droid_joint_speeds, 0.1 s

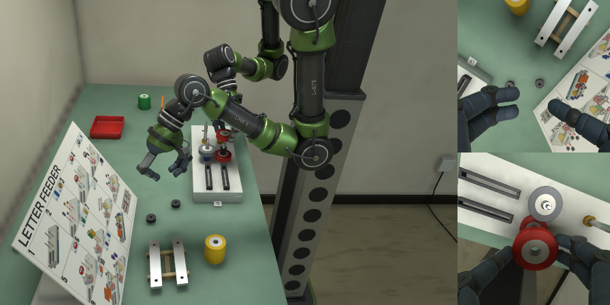R joints -47 -26 140 37 -96 122, 181 -16 147, -1 -2 -100, 43 -90 1, 50, tips 0 -33 145, 12 35 147, -12 34 146. L joints 0 -20 141 -21 -86 -152, 361 258 177, 0 0 -100, 84 54 0, 32, tips 0 25 130, 12 -24 131, -12 -24 131. Torso joints 681. Base. Camera 324 1027 773, -13 -82 -55, -99 9 9

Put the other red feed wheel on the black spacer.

[0.00, -0.06, -0.17, -0.01, 0.19, -0.13, 0.72, 0.000, 0.000, 0.000, 0.000, 0.000, 0.000, 0.000, 0.000, 0.000, 0.00, 0.00, 0.00, 0.00, 0.00, 0.00, 0.75, 0.000, 0.000, 0.000, 0.000, 0.000, 0.000, 0.000, 0.000, 0.000, 0.000, 0.000, 0.000, 0.00]
